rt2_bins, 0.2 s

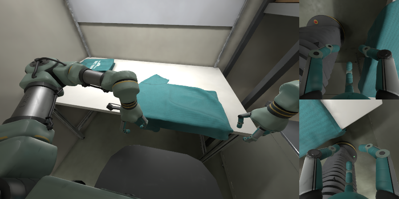R 400 -376 84, 1 0 -100, -87 -49 -1, 55, tips 0 -35 147, 31 18 146, -31 18 146. L 342 136 81, 0 0 -100, 87 50 0, 56, tips 0 36 146, 31 -18 146, -31 -18 147. Base. Camera 105 14 503, 70 14 -70, 19 -98 0

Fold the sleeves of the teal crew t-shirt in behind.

0 131 132 141 128 128 128 155 128 128 128 128 128 128 128 128 128 137 135 147 128 128 128 155 128 128 128 128 128 128 128 128 128 128 128 128
